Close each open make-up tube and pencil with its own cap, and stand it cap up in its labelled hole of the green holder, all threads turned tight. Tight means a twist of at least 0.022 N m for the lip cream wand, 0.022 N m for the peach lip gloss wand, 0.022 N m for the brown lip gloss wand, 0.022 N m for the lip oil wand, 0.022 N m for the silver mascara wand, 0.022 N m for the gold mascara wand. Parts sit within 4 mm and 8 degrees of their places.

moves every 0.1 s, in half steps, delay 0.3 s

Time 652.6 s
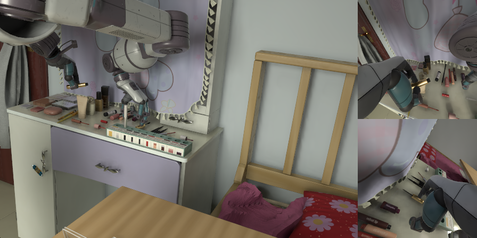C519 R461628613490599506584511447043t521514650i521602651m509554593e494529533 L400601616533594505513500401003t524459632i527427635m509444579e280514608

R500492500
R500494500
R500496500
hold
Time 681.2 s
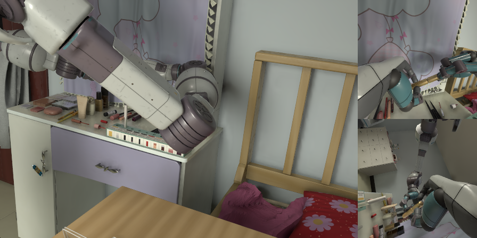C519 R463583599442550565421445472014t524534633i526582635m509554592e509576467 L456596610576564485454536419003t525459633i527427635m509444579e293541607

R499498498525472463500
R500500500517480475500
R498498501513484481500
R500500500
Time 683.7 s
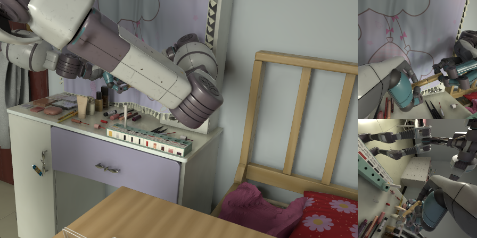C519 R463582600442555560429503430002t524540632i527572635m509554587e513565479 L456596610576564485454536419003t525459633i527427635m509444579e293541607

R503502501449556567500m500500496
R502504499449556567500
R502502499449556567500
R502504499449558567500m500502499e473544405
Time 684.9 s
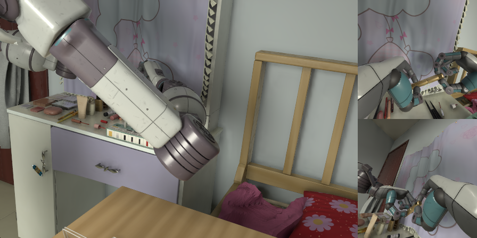C519 R465584600446550568504421562003t524540633i527572635m509556579e508581438 L456596609576563485454536419003t525459633i527427635m509444579e293541607

R498506496447556563500
R497502497445556564500
R494502496445554564500e510486557
R492500497447550558500
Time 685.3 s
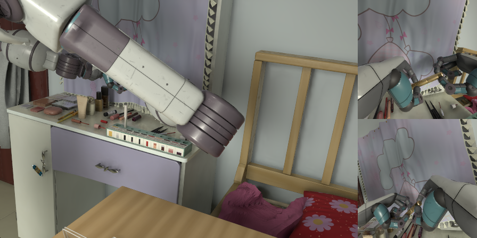C519 R465584600450551570557459571003t524540633i527572635m509556579e519565436 L456596610576563485454536419003t525459633i527427635m509444579e293541607

R492500497451546552500
R495500498458538543500
R495498498466532537500e494502555
R496498500472526530500
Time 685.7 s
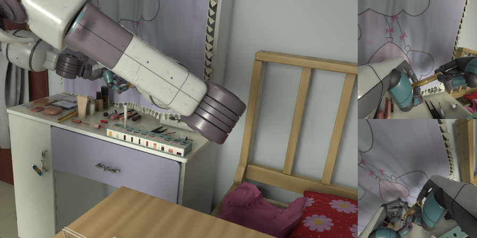C519 R464585599452555569586514550003t524540633i527572635m509556579e522562446 L456596610576563485454536419003t525459633i527427635m509444579e293541607

R497498499476522524500
R496498500479518522500
R498498501481518522500
R498498501479518522500
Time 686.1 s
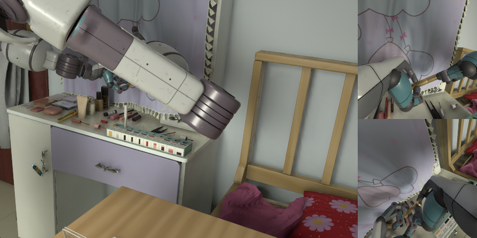C519 R464585598452557567587541527003t524540633i527572635m509556579e520563456 L456596610576564485454536419003t525459632i527427635m509444579e293541607

R498498501479518522500e496498535
R498498501481518522500
R498500501482516519500
R501500502486514517500
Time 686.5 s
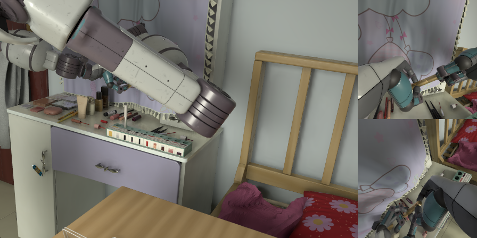C519 R463585598452559565581559506003t523540633i527572635m509556579e519564462 L456596609576564485454536419002t525458632i527427635m509444579e293541607

R498500501489512514500 Li502509495
R498500501492508508500 Lt500495499
hold
R500500500498500501500
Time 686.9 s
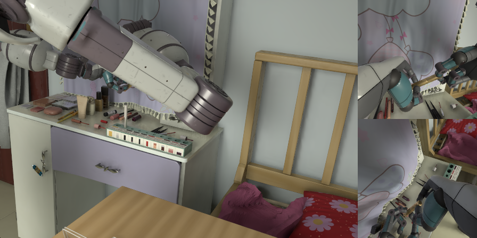C519 R463584598451559564573568493003t523540633i527572635m509556579e518565467 L456596610576564485454536419002t525458631i527426636m509444579e293541607

hold
hold
L500500500502500499500t501497499i501505497
Lt500499500i500501500
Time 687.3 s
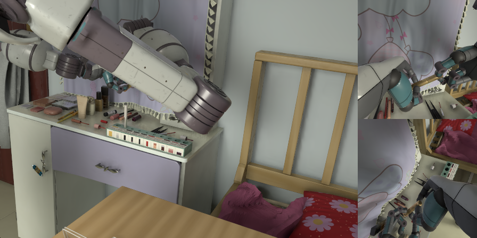C519 R463584598451560564570570488003t523540633i527572635m509556579e517565469 L456596610576564485454536419002t525458632i527427636m509444579e293541607

Lt500501500i500499500
hold
Lt500501500i500499499
Lt500501500
Lt500505501i499496500
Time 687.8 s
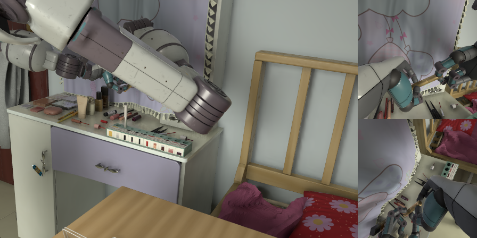C519 R463585598451560563570570488003t523540633i527572635m509556579e517565469 L456596610576563485454536419003t525458632i527426636m509444579e293542607

Lt500510501i499491500m500501506
L496496500t500514501i499489499m500500507
L488490503498500501500t500512500i499489499m500500507
R498500501501496493500 L476482504498498501500t499511505i498489501m500500507e479474503
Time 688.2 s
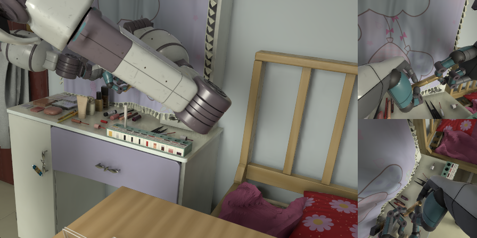C519 R463585598451560563570570487003t524540633i527572635m509556579e517565469 L456596610576563485454536419006t525460632i527424636m509444579e293542607

R495502498502490484500 L467476504499496503500t496510511i497489508m500501506
R489506496500480471500 L454474501496490506500t496510515i497492511m500501505
R486508493500472461500e509476516 L444474497492482512500t498508514i497492513
R482508495500464452500e511470519 L428476499488470518500t500505508
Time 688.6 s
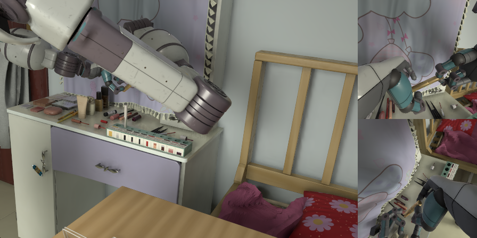C519 R463585598452561563571569488003t524540633i527572635m509556579e517565469 L454594610576563485454536419027t524475634i525411635m509444587e291539607

R480510494500456445500e512468521 L421476509486460524500t499501502i499497505m500500501
R480512494498452446500e511470519 L422484526485454524500t498500499
R480512494495450450500e513468518 L431492542486450524500t499501499
R482510495492448453500t503508497e512466517 L444500562488448523500t501500499
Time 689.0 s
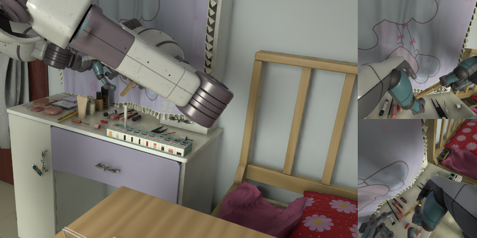C519 R461586597457572555587549503003t524540633i527572635m509556579e519561472 L442589610573568491462529412044t521486651i521399650m509445592e283531607

R482510495490446454500e514464516 L456510579488448523500t502500500
R481510496489444457500e514462516 L470516594491450519500t501499500
R480510494487442460500e514460516 L480522598494454516500
R478510495484440463500e514458516 L492518580496466511500
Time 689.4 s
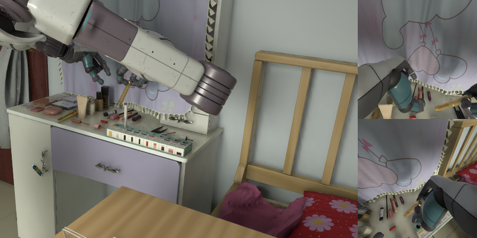C519 R457589595470587540592517534003t524540633i527572635m509556579e521554476 L427587618562578507490516402044t520487650i521398652m509445593e281524607

R479510496484440468500e513456514 L497512558499478507500t500501500
R479514496481440471500 L500506530500488504500
R482520495481444476500
R485526496483454481500
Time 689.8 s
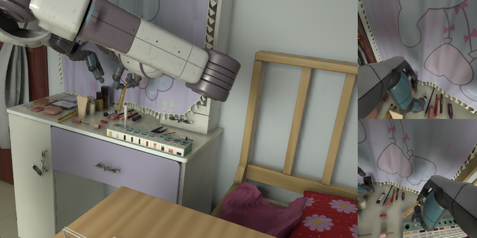C519 R454592593484596522573496568003t526540633i527572635m509556579e524547479 L422591636550585518518510402043t521486650i521398652m509445593e288524610

R490528498486468489500
R493524499491482495500
R498516501
hold
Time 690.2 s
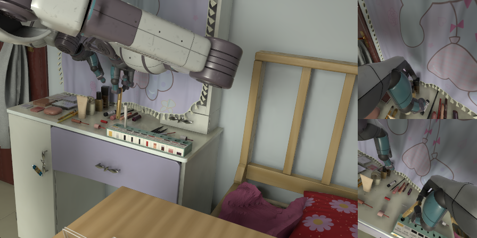C519 R451596592497600506542496591003t526540633i527572635m509556579e525540483 L422592640547586521523510403044t521486650i521398652m509445593e291524611

hold
hold
hold
R500502500502500499500
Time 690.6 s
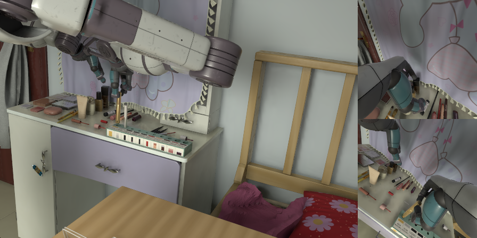C519 R450600591499600502534499594003t526540633i527572635m509556579e524540483 L422592640547586521523511403044t521486650i521398652m509445593e291524611

hold
R499504498504500498500
R499504498505500498500e502498499
R499506498e502498499
R500502500503500497500
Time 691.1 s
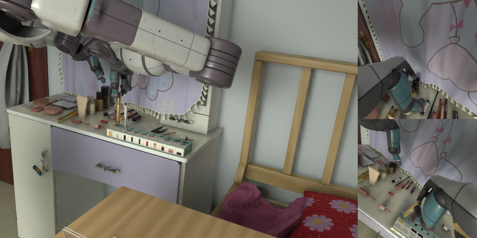C519 R450600591499600502534498594003t526540633i527572635m509556579e524541483 L422592640547586521523511403044t521486650i521398652m509445593e291524611

Rt500508497i502492496
hold
hold
hold
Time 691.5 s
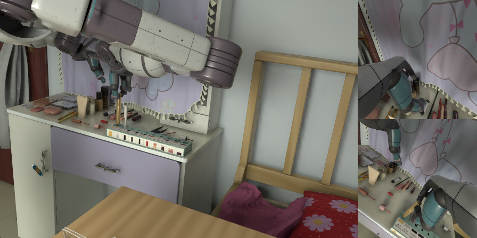C519 R450601591501600505534495594003t526540633i527572635m509556579e525540483 L422592640547586521523511403044t521486650i521398652m509445593e291524611

hold
R500502500
R500504500
R501508497
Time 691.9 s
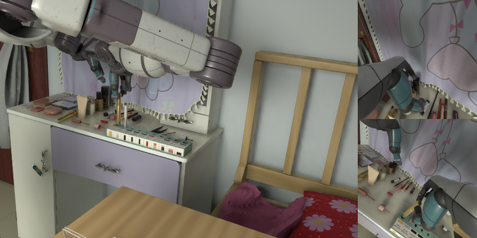C519 R450601591502600505534494594003t525540633i528572635m509556579e525541483 L422592640547586521523511403044t521486650i521398652m509445593e291524611

R500510500
R500512500
R500512500
R500512500
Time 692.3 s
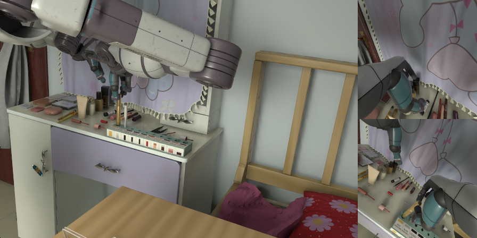C519 R450602591502600505534494594003t525540633i528572635m509556579e525541483 L422592640547586521523511403044t521486650i521398652m509445593e291524611

R500510500
R500510500
R502512499
R500512500
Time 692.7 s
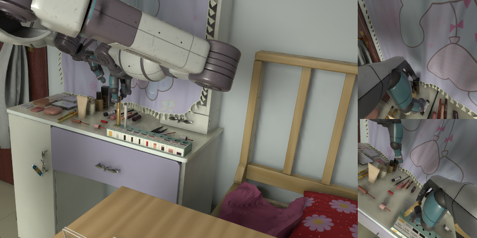C519 R450604591502600505534494594003t525540633i528572635m509556579e524542482 L422592640547586521523511403044t521486650i521398652m509445593e291524611

R500512500
R500512500
R500512500
R500510500
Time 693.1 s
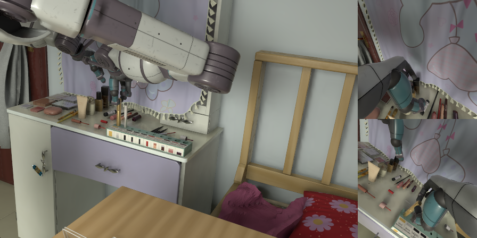C519 R450606591502600505534494594003t525540633i528572635m509556579e524544482 L422592640547586521523511403044t521486650i521398652m509445593e291524611

R500506500
R500504500
R500504500
hold
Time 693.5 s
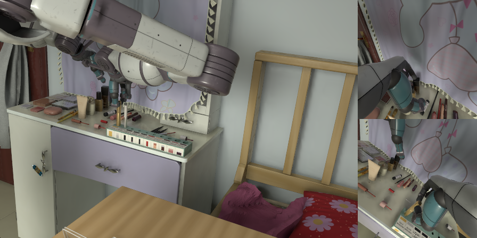C519 R450608591502600505534494594003t525540633i528572635m509556579e523545482 L422592640547586521523511403044t521486650i521398652m509445593e291524611

R500500500
hold
hold
hold
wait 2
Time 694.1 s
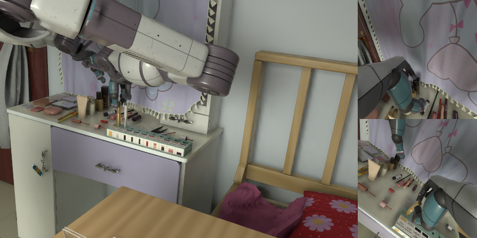C519 R450609591502600505534494594003t525540633i528572635m509556579e523545482 L422592640547586521523511403044t521486650i521398652m509445593e291524611

Rt501506498
Rt500503499i500497498
Rt500499500i500501500
hold
Rt500499500
Rt500499500i500501500
Rt500498500i500502500
Rt500493501i499508499m500499503
Rt500494500i499508500m500499507
Rt500497500i499506500m500500507
Rt500501500m500500508
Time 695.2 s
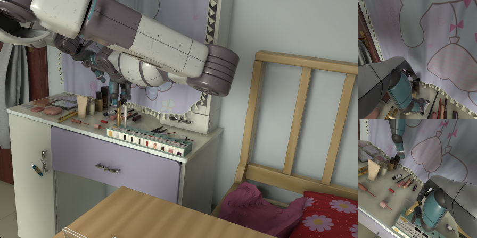C519 R450609591502600505534494594008t525537633i528575635m509556579e523545482 L422592640547586521523511403044t521486650i521398652m509445593e291524611

Ri499500500m500500507
Rm500499506
hold
Rt500501500
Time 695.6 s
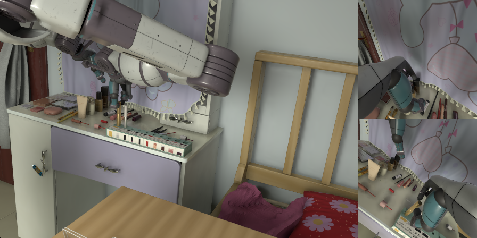C519 R450609591502600505534494594014t525534633i527582635m509555588e523545482 L422592640547586521523511403044t521486650i521398652m509445593e291524611

hold
R500496500t500497500i500503500 L502498499
R500490500t499493500i499507500 L507494495498498501500
R500478500t500490500i499510500 L517486490497494503500
R501466497t499489505i498511505 L529476483493488505500
R507458490500504500500t497489511i498507509 L544470476492484508500
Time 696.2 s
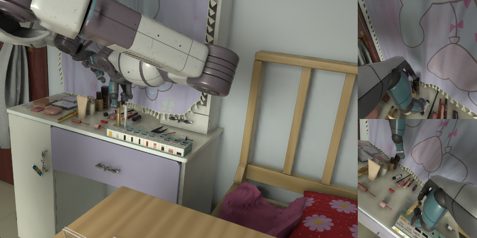C519 R450609591502600505534494594014t525534633i526582635m509554592e523545482 L422592640547586521523511403044t521486650i521398652m509445593e291524611

R518460477500508500500t496490515i497510515 L553468468490480511500e596492523
R532466458499514503500t496494511e521478462 L561474464490476511500e613492522
R550470436499520503500t498496506i499505506e527476438 L564478463490474511500e621498516
R564470423500526504500t500497502e528474420 L564490461490474513500e621506507
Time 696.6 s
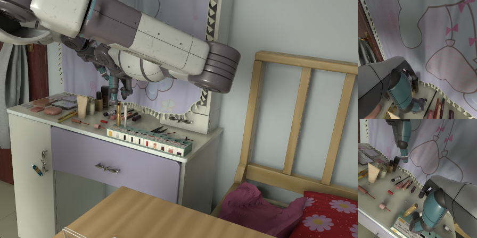C519 R451603590502600505535494594033t523522638i524595640m509554592e524543481 L427588637544588521530508405044t521486650i521398652m509445593e299524614

R572474420500528504500t499497501e526476412 L564500461490474513500e623512500
R576476425499528503500t501500500e525474412 L564508463492474512500e622518494
R580482429497528503500e521472414 L564522463492474512500e621524488
R585484436497530503500t500501500e517470416 L563532463492474512500e618530480
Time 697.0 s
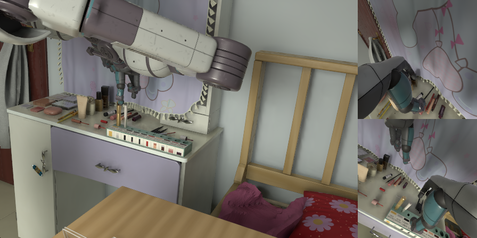C519 R459596579501600505547495588044t520514650i522602651m509554592e529539470 L439584630534592521545504411044t521486650i521398652m509445593e322524617

R590484442497530503500e513468420 L563540463492474512500e614534471
R593488448497530503500e508470424 L562550462495474513500e614534465
R595490453497530503500e505470428 L562560462497474512500e616518461
R600492458497530503500e504472435 L562572462497474512500e617508459
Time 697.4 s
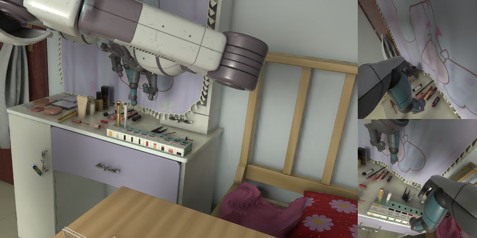C519 R475592565499600505564497577044t520514650i522602651m509554592e534533452 L451588623522595520560503420044t521486650i521398652m509445593e345528615

R603494465496528502500e502474440 L563582463496474511500e616512451
R608498472498530501500e500478450 L561594464496474511500e609530441
R610500477499530503500e499480459 L556596469498478510500e595546434
R610504482499528503500e499484468 L545594473500482509500e578552435
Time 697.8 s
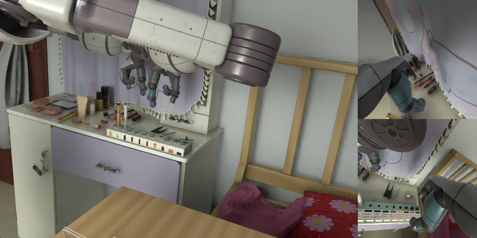C519 R492590556497600504577499564044t520514650i522602651m509554592e535527437 L461598616512597520572506430044t521486650i521398652m509445593e369532608

R606504488499526503500e499488478 L530580480500488504500e555546447
R592504494498522501500e500492489 L519558489501492502500e534530463
R565504498498516501500 L505534498
R537504499499510498500 L500516500
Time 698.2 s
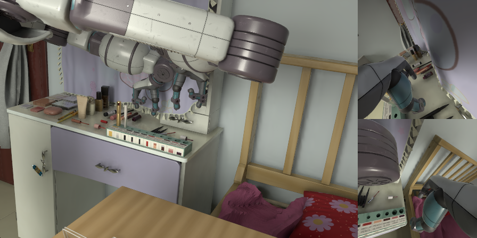C519 R516590550496600503589502545044t520514650i522602651m509554592e535523427 L473619609499598519582511445044t521486650i521398652m509445593e389541595

R515502500
hold
R500500500500500500500
hold
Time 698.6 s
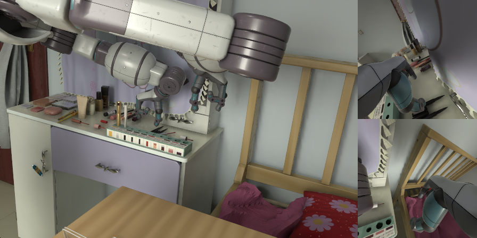C519 R531591549495600503594504534044t520514650i522602651m509554592e535522426 L476627608497598519584512448044t521486650i521398652m509445593e393545590

hold
hold
L500502500
L500506500
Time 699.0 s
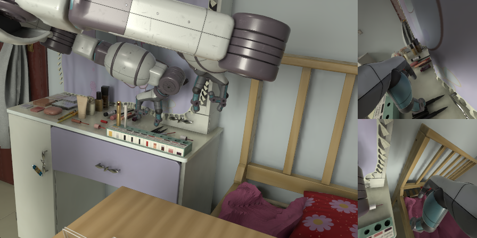C519 R531591549495600503594503533044t520514650i522602651m509554592e535522426 L476627607498598519584512448044t521486650i521398652m509445593e393545590

L499508498
L500508500
L500508500
L500508500
L500508500
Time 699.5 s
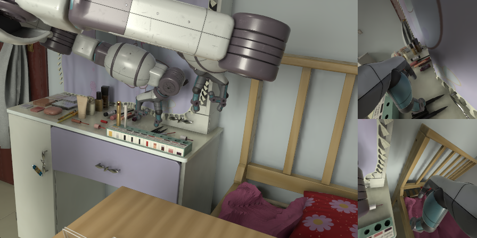C519 R531591549496600503594503533044t520514650i522602651m509554592e535522426 L476628607498598519584512447044t521486650i521398652m509445593e393546590

L500508500
L500508500
L500506500
L500504500
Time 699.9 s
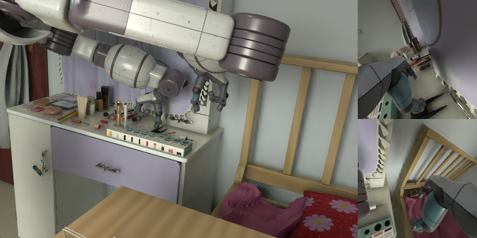C519 R531591549495600503594503533044t520514650i522602651m509554592e535522426 L476629607498598519584512447044t521486650i521398652m509445593e393546589

L500506500
L500506500
L500506500t502500500
L500500500t502499500
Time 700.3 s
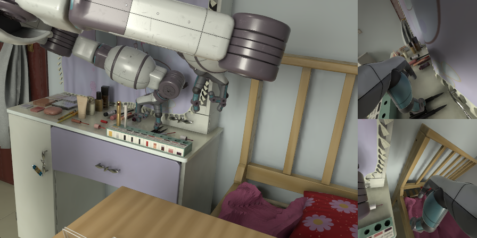C519 R531591549495600503594503533044t520514650i522602651m509554592e535522426 L476631607498598519584512447044t521486650i521398652m509445593e393547589

Lt502500500
Lt501499500
Lt498500500
Lt501500500
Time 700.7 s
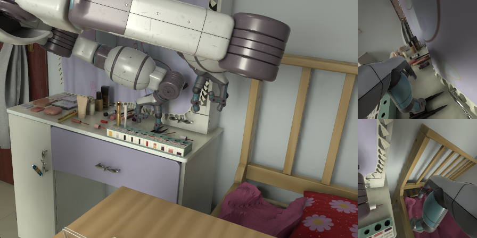C519 R531591549496600503594503533044t520514650i522602651m509554592e535522426 L476631607498598519584512447043t523486650i521398652m509445593e394547588

Lt501502500
Lt500501500
L498500501
L495502502t498498499
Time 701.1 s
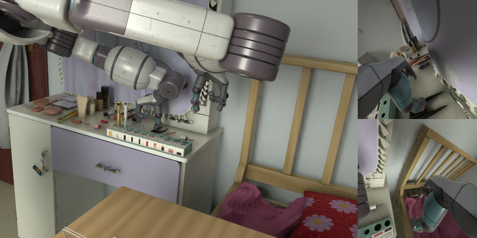C519 R531591549495600503594503533044t520514650i522602651m509554592e535522426 L476631607498598519584512447043t523485650i521398652m509445593e394547588

L492502506
L488502508t497496498
L483502510t497497498
L477502512t496500500
